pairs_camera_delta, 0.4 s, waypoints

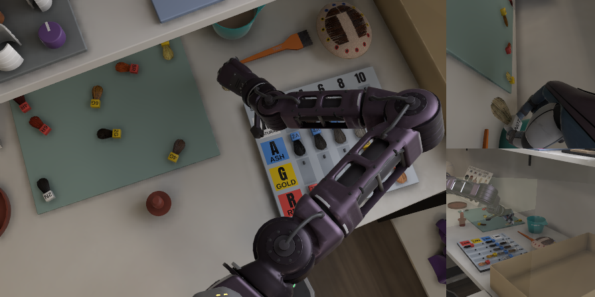R 23 -176 1127, 7 -43 90, -92 -37 -11, 8, tips 13 25 104, 13 53 105, 6 38 53, -8 35 47, -18 35 43. Base. Camera 1130, 0 -23 -97

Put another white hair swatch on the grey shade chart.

position x=+108 y=+8 z=-1 rotation rx=-1.9 ry=+1.7 rz=-14.8 grip=-8 thumb thumb_x=+1 thumb_y=+10 thumb_z=-3 index index_x=+1 index_y=-11 index_z=-3 middle middle_x=+0 middle_y=-1 middle_z=+1 ring ring_x=+0 ring_y=+1 ring_z=-1 little little_x=+0 little_y=+0 little_z=+0 | base forward=+0 left=+0 turn_left=+0.0
